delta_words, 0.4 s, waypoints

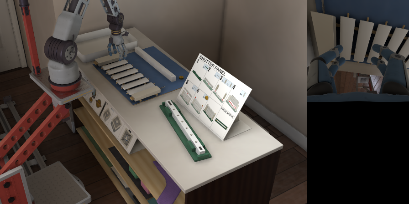R -227 1290 2287, 0 100 -1, 69 -1 -72, 71, tips 19 -43 147, 18 43 146, -18 43 146, -18 -43 147. Base. Camera 1404, 0 58 81, 100 0 0

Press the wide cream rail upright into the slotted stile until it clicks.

R left 53 down 12 away 85 cw 10 open 1t500499500i500500500m500500500r500500500 B500500500
